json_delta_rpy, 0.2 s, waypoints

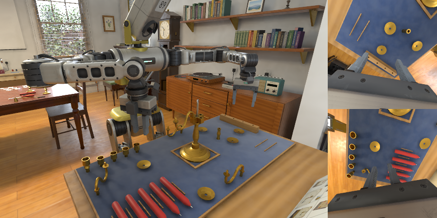R 422 -197 1029, -4 6 -100, 86 50 0, 30. L 425 376 1013, 0 0 -100, -88 -48 0, 77. Base. Camera 941 -453 1316, -78 52 -35, 56 83 -1

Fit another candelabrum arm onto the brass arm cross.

{"right": {"position": {"x": -6.3, "y": -55.4, "z": -29.0}, "rotation": {"roll": 0.9, "pitch": 0.6, "yaw": 7.0}}, "left": {"position": {"x": 0.1, "y": 0.0, "z": 0.3}}}
